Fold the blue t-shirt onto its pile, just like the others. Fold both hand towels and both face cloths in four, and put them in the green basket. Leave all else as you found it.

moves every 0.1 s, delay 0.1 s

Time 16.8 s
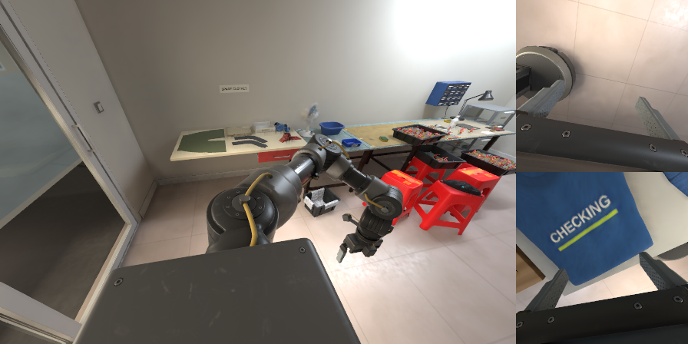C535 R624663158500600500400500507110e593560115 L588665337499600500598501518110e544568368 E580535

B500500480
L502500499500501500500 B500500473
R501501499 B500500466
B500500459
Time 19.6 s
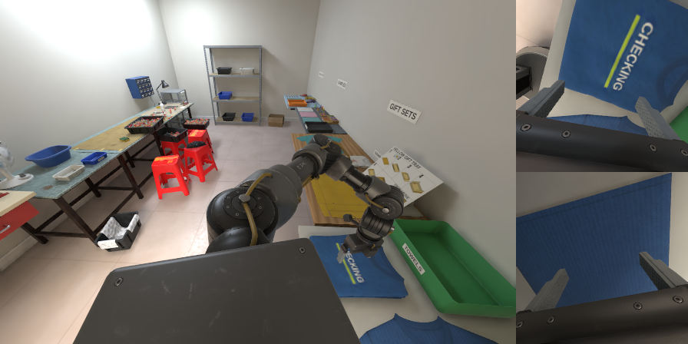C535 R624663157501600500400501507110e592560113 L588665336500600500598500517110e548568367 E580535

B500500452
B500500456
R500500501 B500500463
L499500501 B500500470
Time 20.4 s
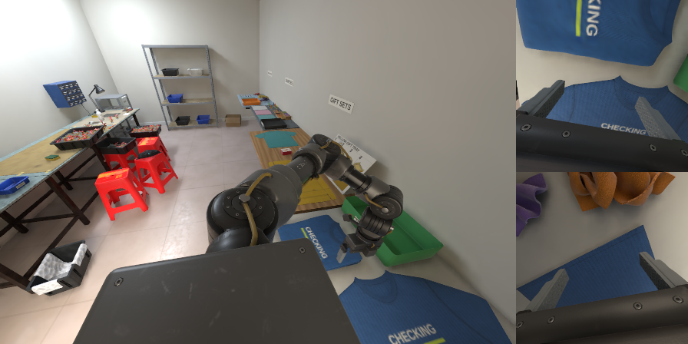C535 R624663158501600500400501507110e594560116 L588665337500600500598500517110e544568368 E580535

R500500500
R500500500
hold
hold
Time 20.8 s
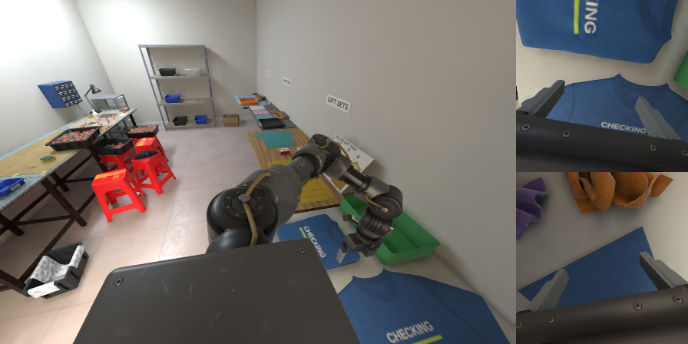C535 R624663158501600500400501507110e594560116 L588665337500600500598500517110e544568368 E580535

hold
E497500
E481504
E455512
E422521
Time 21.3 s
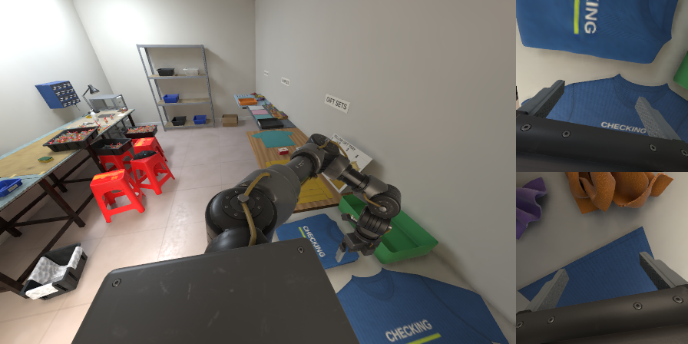C536 R626663163501600500400501503110e599560120 L583664340500600500598500521110e538568370 E578536

E392529
E366535
E350539
E343541
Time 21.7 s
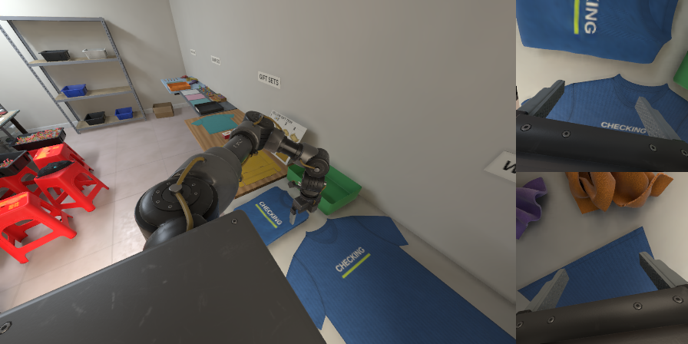C543 R641660229500600501409501458110e635557178 L523662368500600500578500562110e470565375 E551543

E346540
E359537
E381531
E411523
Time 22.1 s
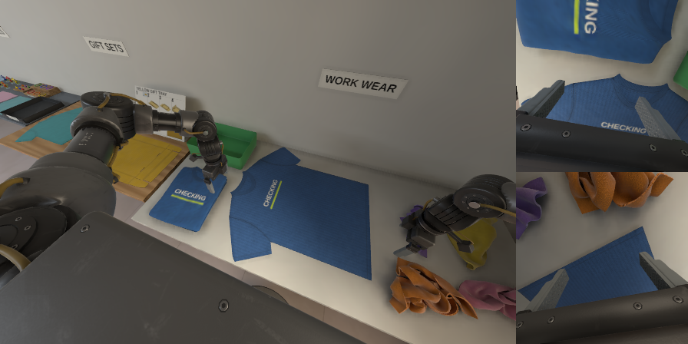C552 R611657318500600501453501412110e637553274 L433658359500600500525500597110e386561332 E514552

E446514
hold
hold
hold
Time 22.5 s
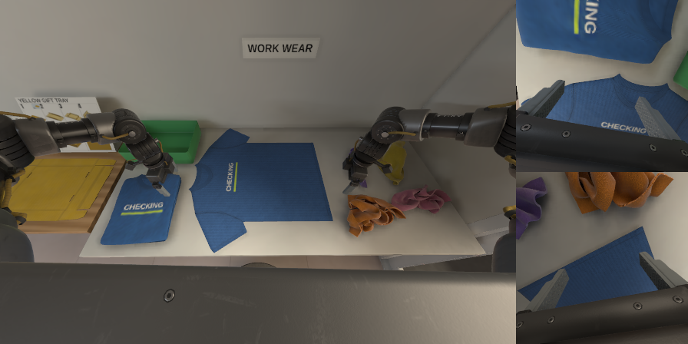C556 R586655344500600501475501403110e622552307 L404657340500600500501500600110e365560303 E500556

hold
hold
hold
R497507499500498500493 L506506499500500500493
R494515498500496500480 L512514498500500500480
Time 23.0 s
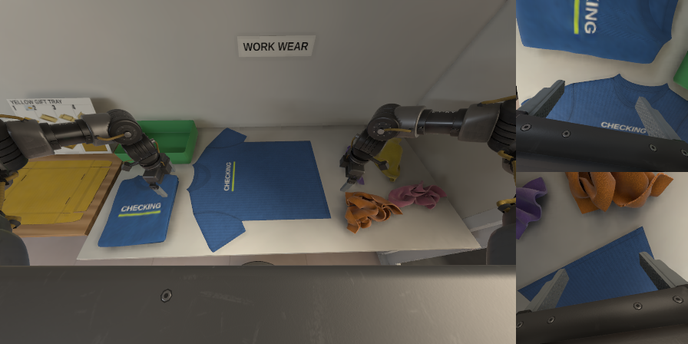C556 R585656345500600501477501403110e621553309 L404657340500600500500500600110e365561303 E500556

R491523497500493500500 L519522498500499500500
R489528497500491500474 L522526498500499500468
R489531496500490500500 L523529498500499500500
R490531496500490500486 L521529498500499500484
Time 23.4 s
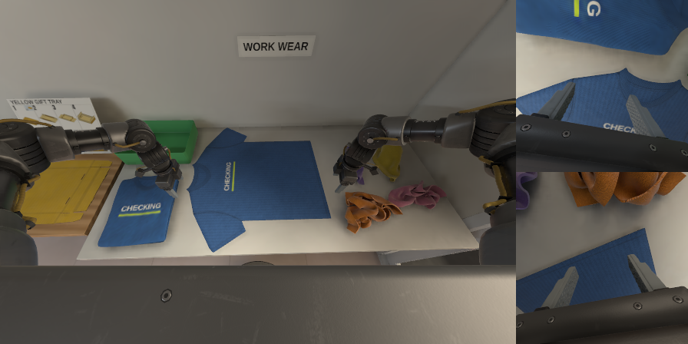C556 R581667343500600500489500401077e617560311 L412668339500600500499500600077e371568307 E500556

R492529497500491500500 L517527498
R494527498500491500496 L512526498501499500496
R496526498500493500500 L507526498
R498525499500496500500 L504525498
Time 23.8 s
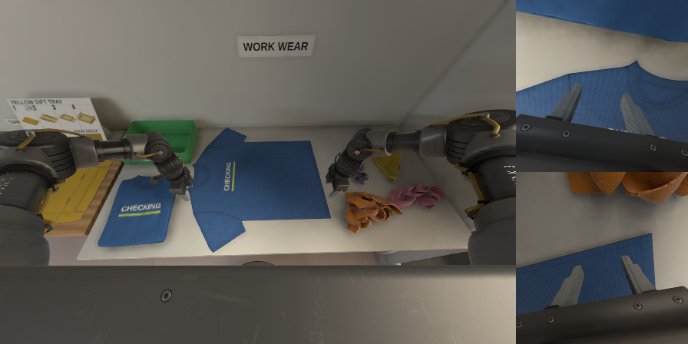C556 R578679342500600500501500400059e612568313 L418679338500600500497500600060e376576309 E500556

R500524499e495519498 L503524500
R500524499e495522497 L502523500
R500522499e494518498 L502522499
R499521500 L501520499
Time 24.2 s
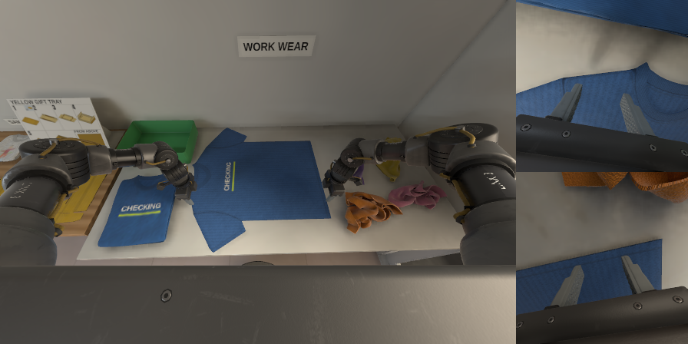C556 R578689342500600500502500400059e609576312 L419689338500600500497500600060e380583309 E500556

R499516500 L500516500
R500512500 L500512500
R500506500 L500506500
hold
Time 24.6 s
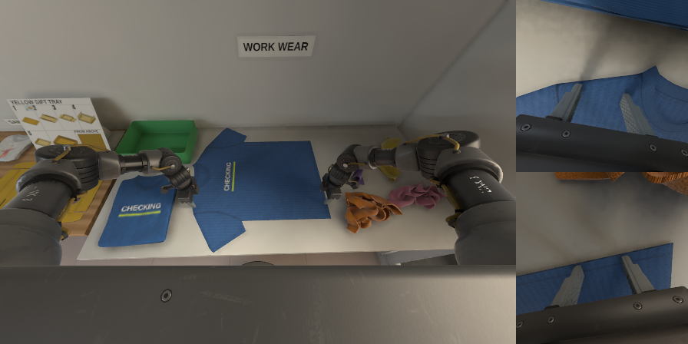C556 R578695342500600500502500400059e608580312 L419695338500600500498500600060e382586308 E500556

hold
hold
R500500500 L500501500
R500502500 L500503500
R500503500 L500503500
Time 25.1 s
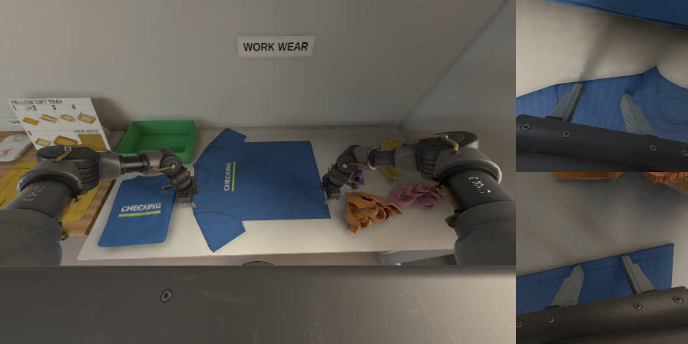C556 R578695342500600500502500400059e607580312 L419695338500600500497500600060e382586308 E500556

R499503500 L500503500
hold
hold
hold
hold
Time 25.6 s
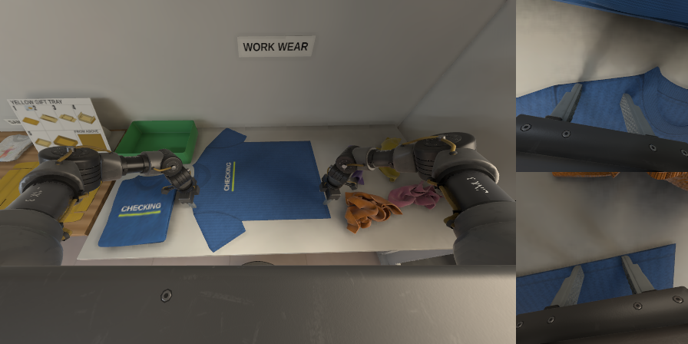C556 R577696342500600500502500400059e607581312 L419696338500600500497500600060e383587308 E500556

R500502500 L500502500
R500503500 L500503499
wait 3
R500503500500500500492 L500502500499500500490
L500502500499500500490e502498503
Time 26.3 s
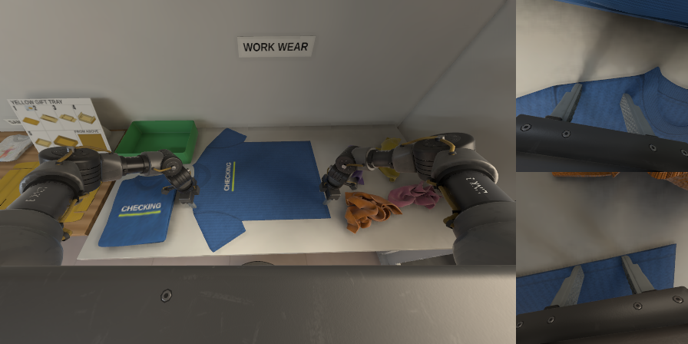C556 R577696342500600500502500400059e607581313 L419696338500600500497500600060e383587309 E500556

L500502500500500500490
L500502500500500500494
L500502500500500500503
hold
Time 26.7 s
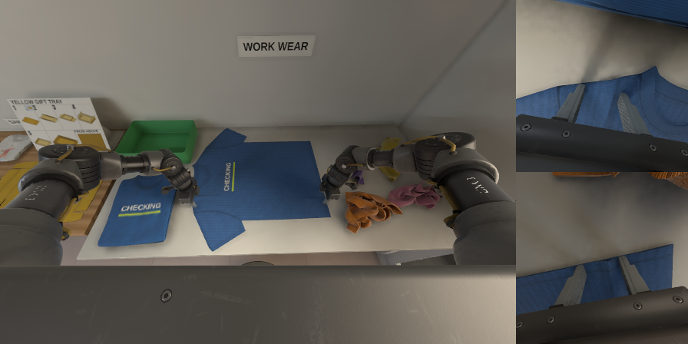C556 R577696342500600500502500400052e607581313 L419696338500600501497500600053e383586309 E500556

R500503499500500500493 L500502500499500500490
L500502500499500500490
L500502500500500501490
L500503500500500501494
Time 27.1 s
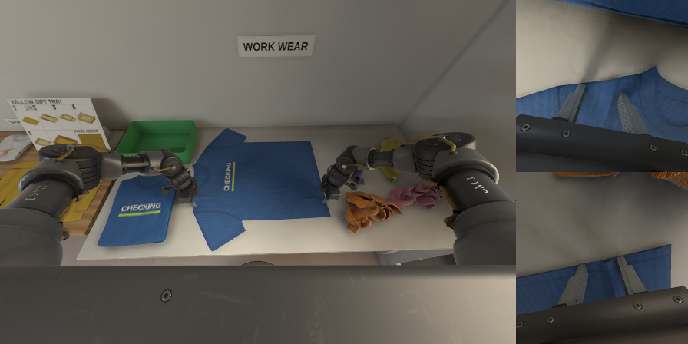C556 R577696342500600500502500400045e607581313 L419696338500600500497500600043e383586309 E500556

L499502500500500500503
hold
hold
R501503500
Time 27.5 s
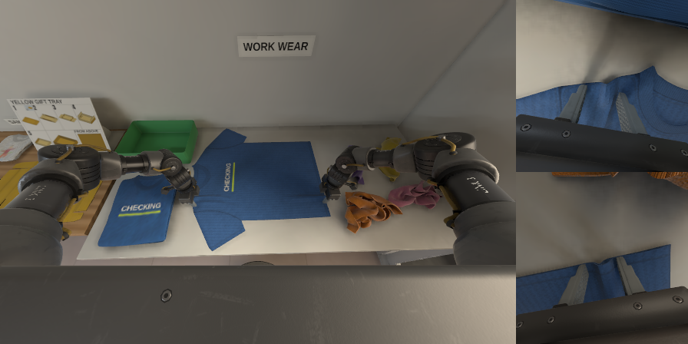C556 R577696342500600500502500400045e607581313 L419696338500600501497499600046e383586309 E500556

R501502500500500500494 L500502500499500500491
hold
hold
hold
R500503500499500500492 L499503500500500501494
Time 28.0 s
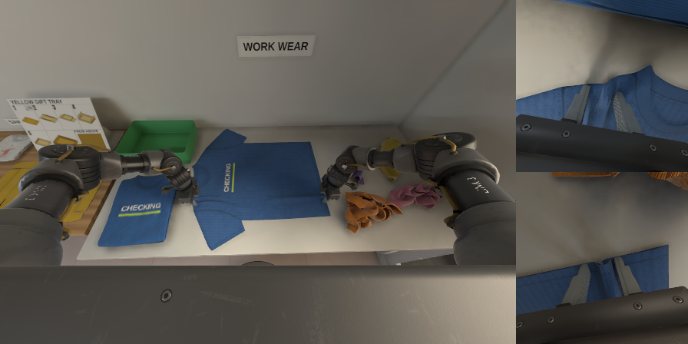C556 R577696342500600500502500400039e607581312 L419696338500600500497500600038e383586309 E500556

hold
hold
hold
R500503500500500500494 L500502500500500500493
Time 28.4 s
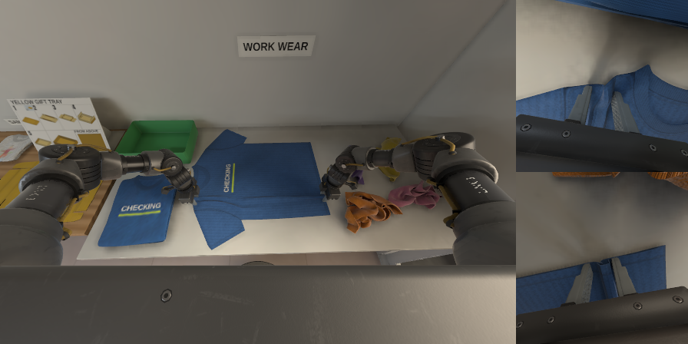C556 R577696342500600500502500400031e606581313 L419696338500600500497500600032e383586309 E500556

hold
hold
hold
R500503499500500500493 L500503500499500500493
hold
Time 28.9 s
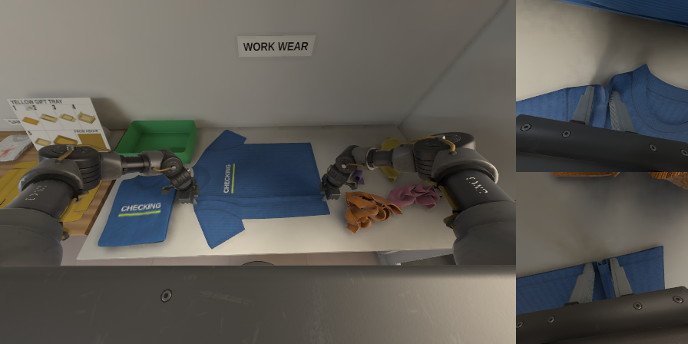C556 R577696342500600500502500400019e607581313 L419696338500600501497499600019e383586309 E500556

hold
hold
R501503500500500500493 L499502500500500500493
hold
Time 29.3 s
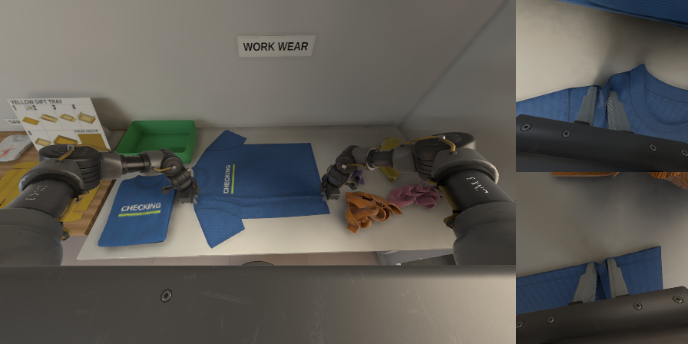C556 R577696342500600500502500400012e607581313 L419696338500600500497500600012e383586309 E500556

hold
hold
R501503499499500500496 L500503500500500501496
hold
hold
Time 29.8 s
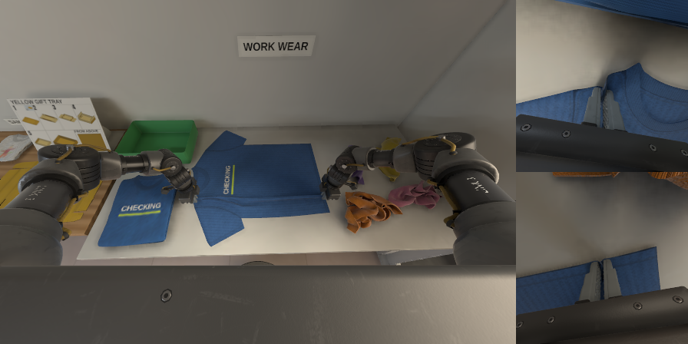C556 R577696342500600500502500400007e607581313 L419696338500600501497499600006e383586309 E500556

L499503500499500500500
R500503500500500500495
hold
hold
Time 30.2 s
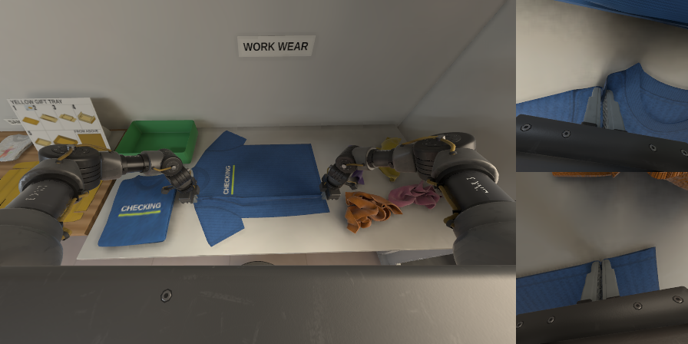C556 R577696342500600500502500400003e607581313 L419696338500600500497500600006e383586309 E500556

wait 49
R500499500 L500499501
R500495501 L500495501
R501490503 L500490503500500500495
R500485504 L499485504
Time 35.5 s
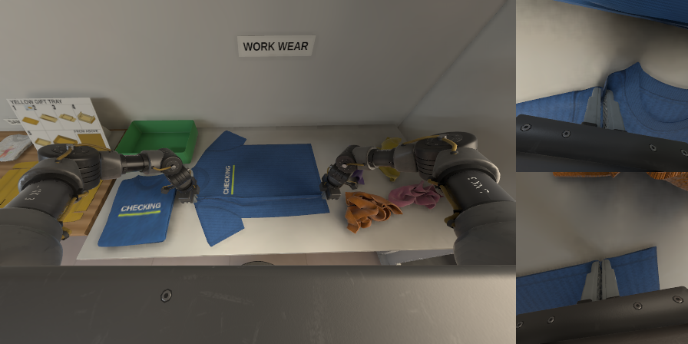C556 R577694342500600500502500400003e608579312 L419694338500600500497500600006e382585309 E500556

R500483504 L499483504
R500484504 L499483504
R499484504 L500484505
R500484504e502486503 L500485504
